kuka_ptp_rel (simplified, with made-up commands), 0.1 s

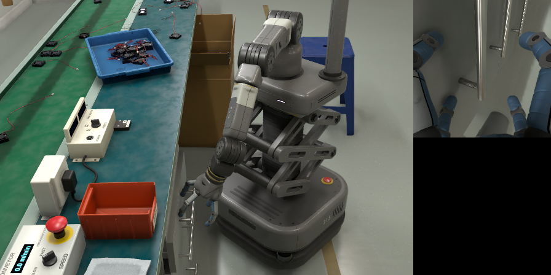R joints -22 83 55 -43 39 -34, 544 111 43, 33 -33 -88, 6 94 -33, 106, tips 0 -60 123, 59 0 123, 0 59 123, -59 0 123. Torso joints 42. Camera 1188 904 954, -56 -63 -55, -73 69 -5

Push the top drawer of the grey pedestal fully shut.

PTP_REL {A1 0.45, A2 0.35, A3 -0.88, A4 0.38, A5 0.19, A6 -0.92}
GRIP(104.7)
